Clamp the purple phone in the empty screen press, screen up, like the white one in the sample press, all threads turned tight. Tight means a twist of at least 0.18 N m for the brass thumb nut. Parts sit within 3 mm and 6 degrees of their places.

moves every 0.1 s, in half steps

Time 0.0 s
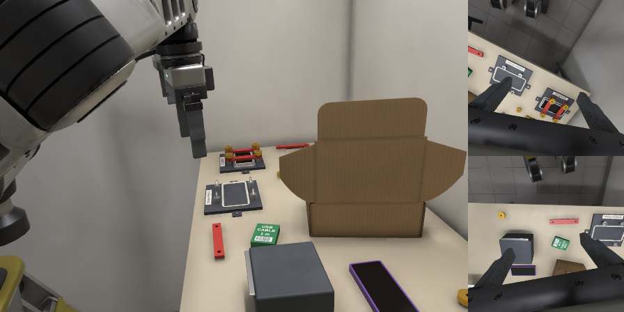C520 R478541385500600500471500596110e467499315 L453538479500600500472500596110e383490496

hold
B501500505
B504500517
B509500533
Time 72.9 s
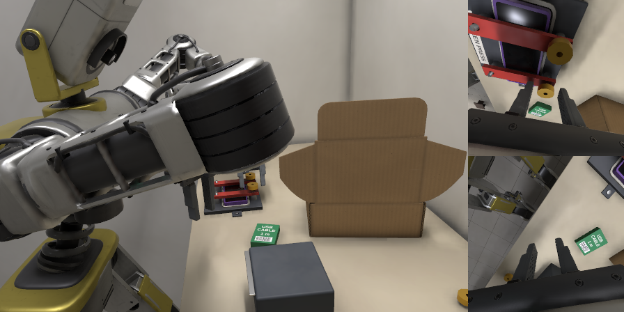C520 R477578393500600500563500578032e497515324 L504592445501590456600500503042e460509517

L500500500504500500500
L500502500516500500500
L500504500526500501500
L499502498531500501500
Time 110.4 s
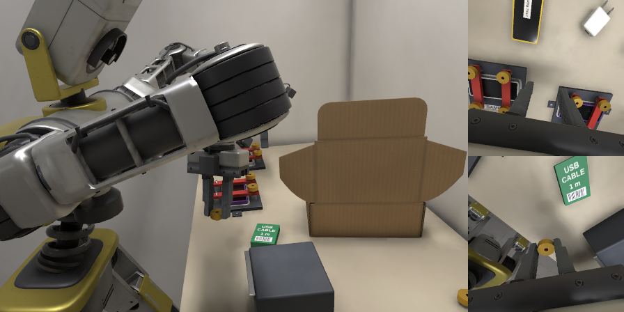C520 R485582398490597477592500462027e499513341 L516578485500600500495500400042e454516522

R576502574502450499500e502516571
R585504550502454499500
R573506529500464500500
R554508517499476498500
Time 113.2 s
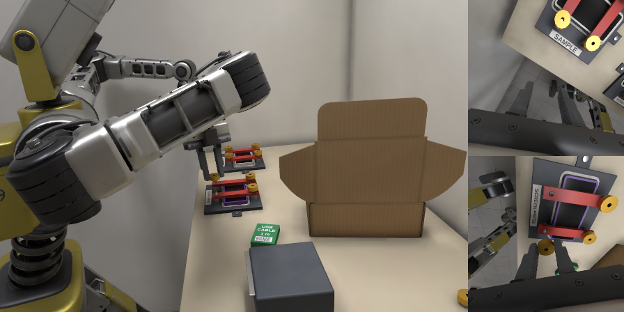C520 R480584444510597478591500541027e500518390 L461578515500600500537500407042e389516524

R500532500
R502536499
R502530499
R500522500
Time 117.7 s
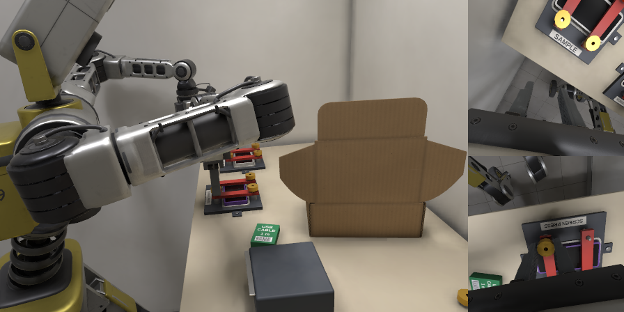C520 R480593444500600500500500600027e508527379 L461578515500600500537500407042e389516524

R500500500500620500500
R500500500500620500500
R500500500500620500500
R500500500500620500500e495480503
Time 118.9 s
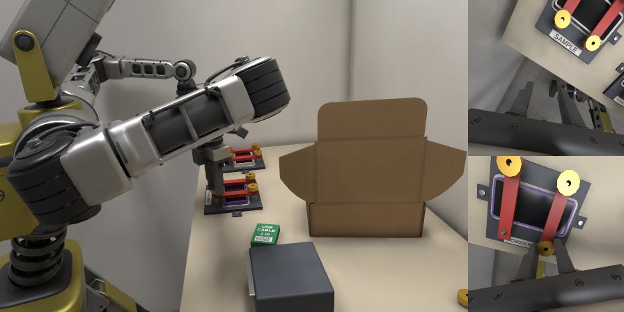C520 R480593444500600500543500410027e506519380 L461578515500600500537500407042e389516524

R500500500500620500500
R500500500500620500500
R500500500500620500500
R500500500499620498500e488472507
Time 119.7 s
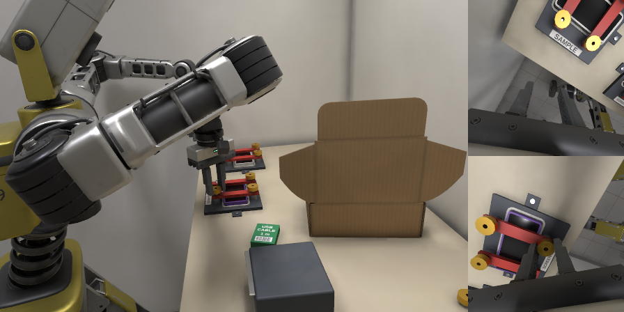C520 R480593445500600500420500439027e503512381 L461578515500600500537500407042e389516524

R500500500500450500515
R500500500500402500500
R500500500500384500500
R500500500500382500500
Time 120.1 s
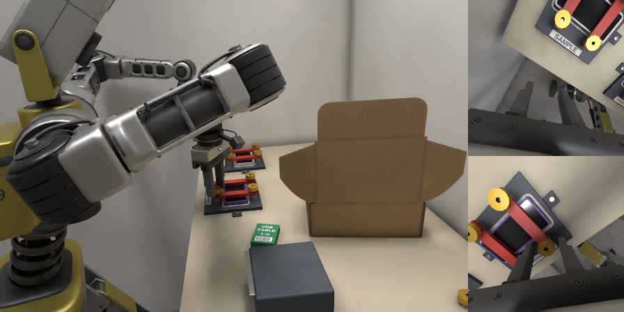C520 R480593445500600500467500406042e505516380 L461578515500600500537500407042e389516524

R500500500500382500500
R502500499500382500500
R500500500500382500500
R500500500500382500500
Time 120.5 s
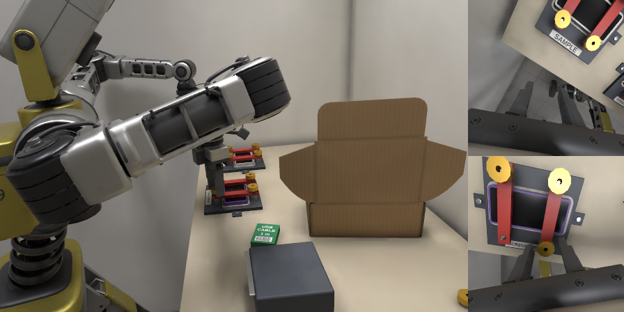C520 R480593444500600500552500415042e506520380 L461578515500600500537500407042e389516524

R500500500500382500500
R500500500500382500500
R500502500500382500500e502508499
R501500502500382500500
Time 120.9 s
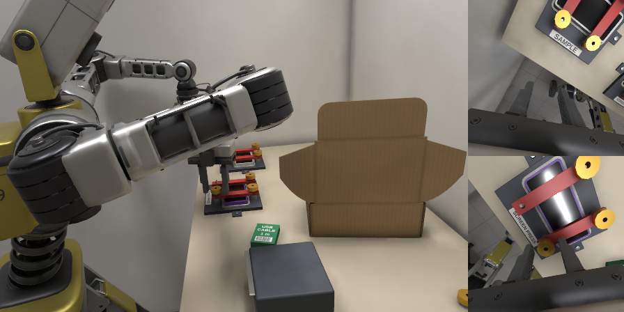C520 R480593444500600500599500487042e507523379 L461578515500600500537500407042e389516524

R500500500500382500500
R500500500500380500500
R500500500500380500500
R500500500500382500500
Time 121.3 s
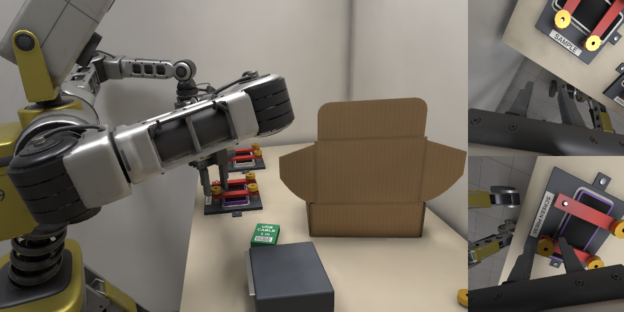C520 R480593445500600500572500570042e508526379 L461578515500600500537500407042e389516524

R500500500498382501500
R500500500498382501500
R500500500500382500500
R500500500500382500500e500500500
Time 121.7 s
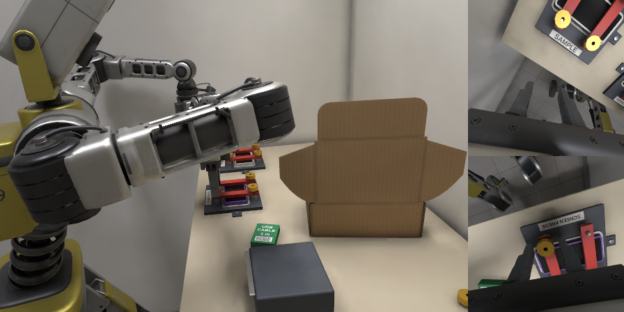C520 R480593445500600500491500600042e508529379 L461578515500600500537500407042e389516524

R500500500500382500500
R500500500500382500500
R500502500500382500500
R500500500500398500477
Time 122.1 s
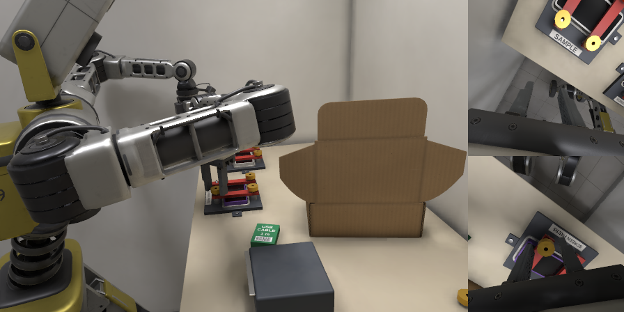C520 R480593445500600500417500556042e508530379 L461578515500600500537500407042e389516524

R500500500500482500500
R500500500500570500500
R500500500500610500500
R500500500500618500492
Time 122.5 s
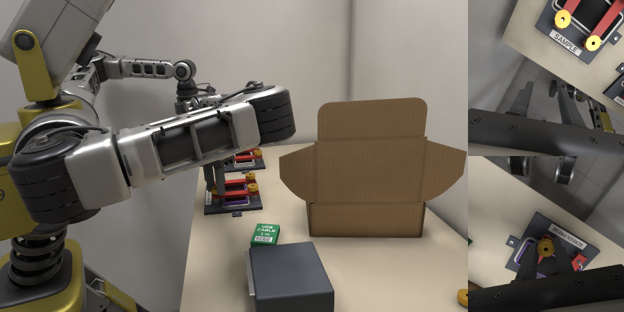C520 R480593445500600500435500576026e508530379 L461578515500600500537500407042e389516524

R500500500500620500500e498488501
R500500500500620500500
R500500500500620500500
R500500500500620500500
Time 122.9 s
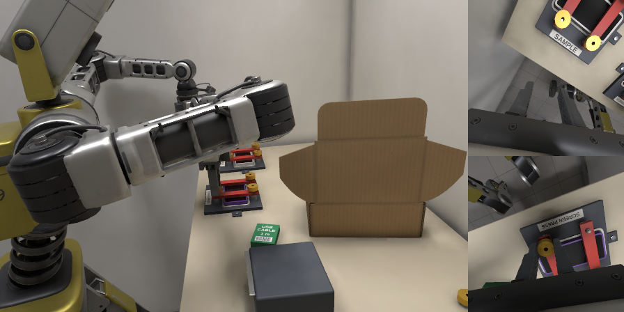C520 R480593444500600500520500598026e508528379 L461578515500600500537500407042e389516524

R500500500500620500500
R500500500500618500500e497484502
R500500500500618500500
R500500500500620500500
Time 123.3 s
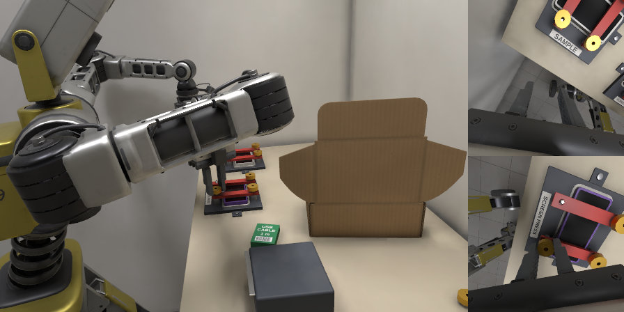C520 R480593444500600500589500546026e507525379 L461578515500600500537500407042e389516524

R500500500500620500500
R500500500500620500500
R500500500500620500500
R501500502499618498500
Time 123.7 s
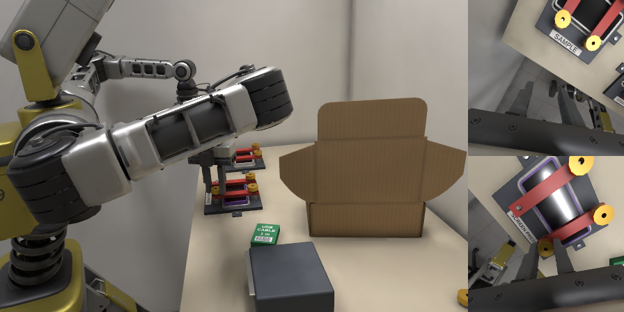C520 R480593444500600500591500458026e507523379 L461578515500600500537500407042e389516524

R501500502499618498500
R501500502500620500500e493478504
R500500500500620500500
R500500500499620498500
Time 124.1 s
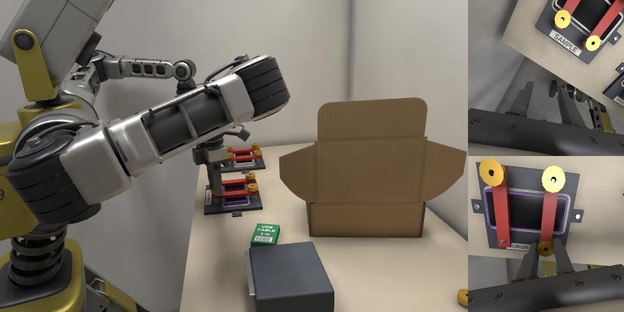C520 R480593444499600500524500403026e506519380 L461578515500600500537500407042e389516524

R500500500499620498500
R500500500500618500500
R500500500500618500500
R500500500499612498500
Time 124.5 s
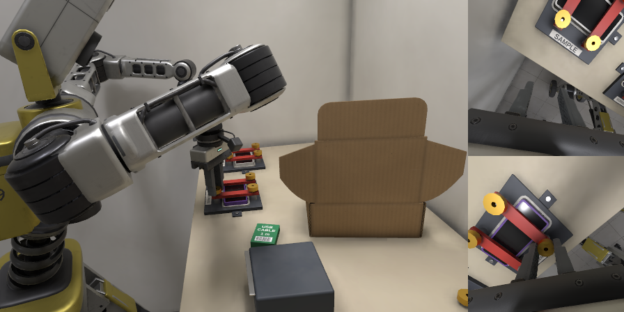C520 R480593444500600500440500420026e504515381 L461578515500600500537500407042e389516524

R500500500499570498500
R500500500500524500500
R500500500500504500500
hold
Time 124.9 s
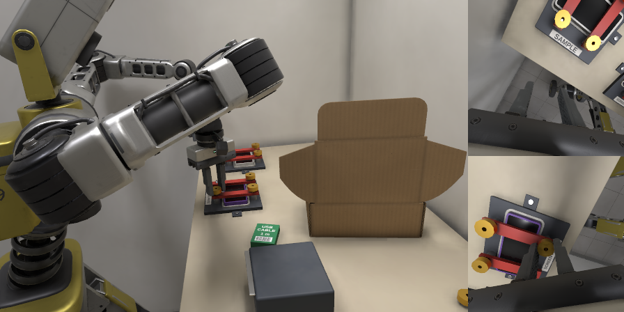C520 R480593445500600500418500443026e503513381 L461578515500600500537500407042e389516524

R500500500500492500517
R500500500500450500500
R500500500500406500500
R500500500500384500500
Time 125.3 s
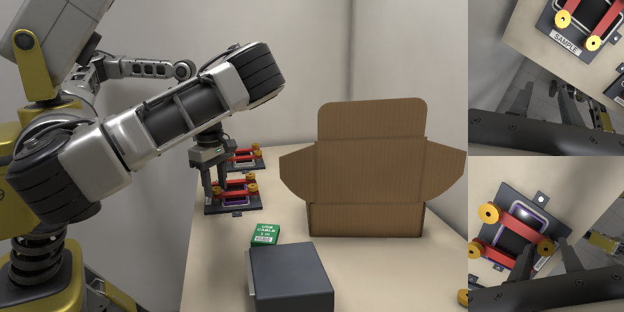C520 R480593445500600500444500417043e504515381 L461578515500600500537500407042e389516524

R500500500500380500500
R501500502500382500500
R500500500500382500500
R502500499500380500500
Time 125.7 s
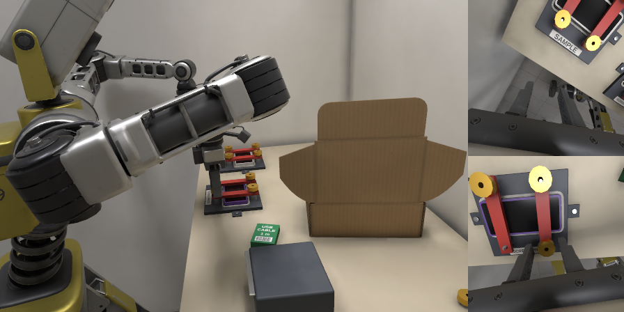C520 R480593445500600500529500404043e506520380 L461578515500600500537500407042e389516524

R500500500500380500500
R500500500500382500500
R500500500500382500500
R500500500500380500500e502508499
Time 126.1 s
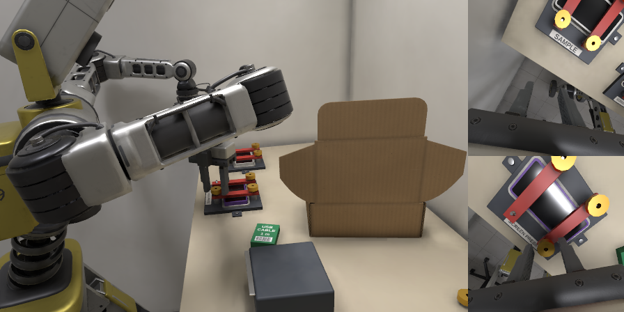C520 R480593444500600500588500453043e507523379 L461578515500600500537500407042e389516524

R500500500500380500500
R500500500500380500500
R500500500500382500500
R500500500500382500500
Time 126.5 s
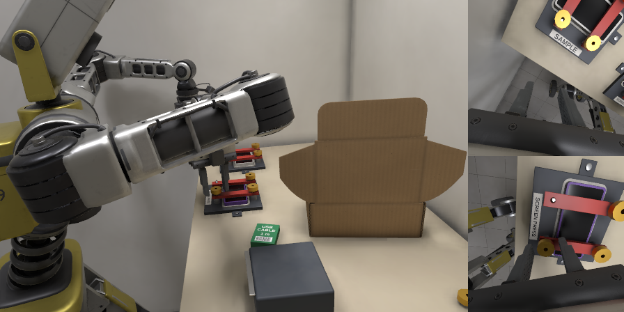C520 R480593445500600500587500550043e507526379 L461578515500600500537500407042e389516524

R500500500500380500500
R500502500498380501500
R500500500498382501500
R500500500500382500500
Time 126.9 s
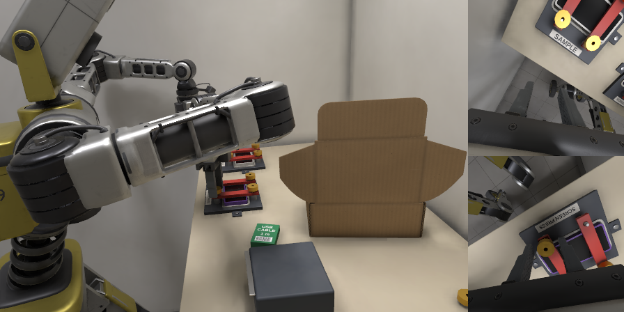C520 R480593445500600500515500599043e508528379 L461578515500600500537500407042e389516524

R500500500500380500500e500502500
R500500500500380500500
R500500500500382500500
R500500500500382500500
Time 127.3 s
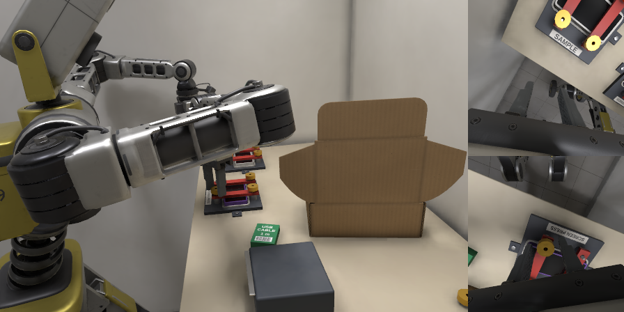C520 R480593445500600500432500573043e508530379 L461578515500600500537500407042e389516524

R500500500500396500477
R500500500500480500500
R500500500500570500500
R500500500500612500500
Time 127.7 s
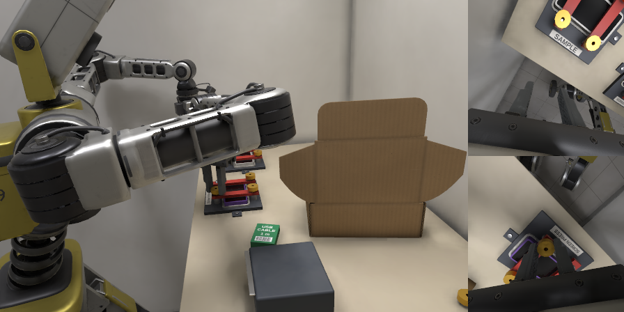C520 R480593445500600500420500561027e508530379 L461578515500600500537500407042e389516524

R500500500500618500500e498486501
R500500500500618500500
R500500500500620500490
R500500500500620500500
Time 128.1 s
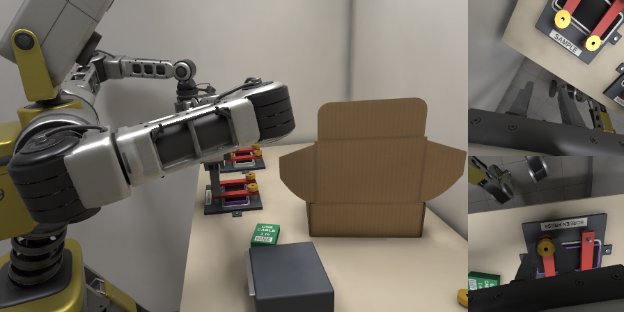C520 R480593444500600500498500600027e508528379 L461578515500600500537500407042e389516524

R500500500500620500500
R500500500500618500500
R500500500500618500500
R500500500500620500500e497484502
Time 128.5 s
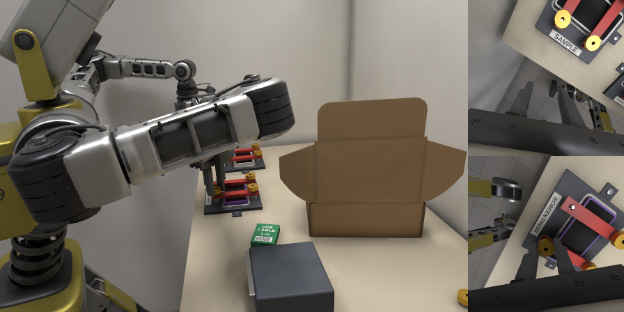C520 R480593444500600500576500565027e508527379 L461578515500600500537500407042e389516524

R500500500500620500500
R500500500500620500500
R501500502500618500500
R501500502500618500500
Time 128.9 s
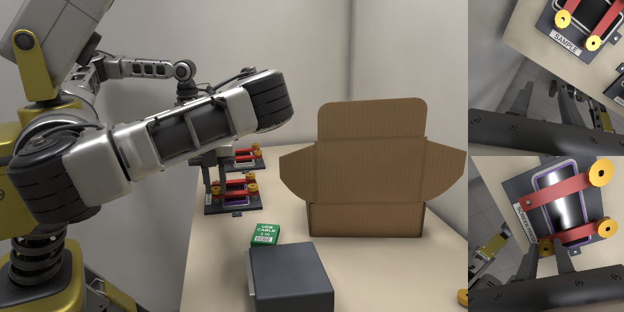C520 R480593444500600500598500481027e507524379 L461578515500600500537500407042e389516524

R501500502500620500500
R501500502499620498500
R501500502499620498500e493478504
R501500502500620500500
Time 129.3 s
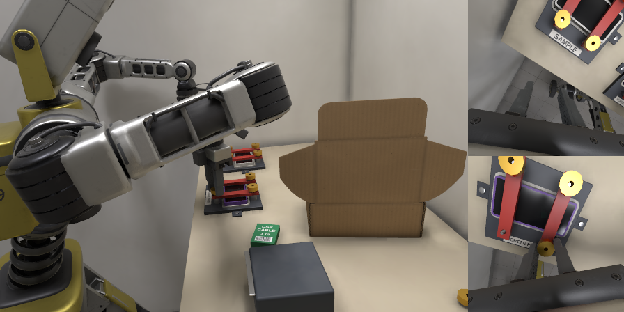C520 R480593444500600500546500411027e506521380 L461578515500600500537500407042e389516524

R501500502499618498500
R501502502499618498500
R500502500500620500500
R500502500500620500500
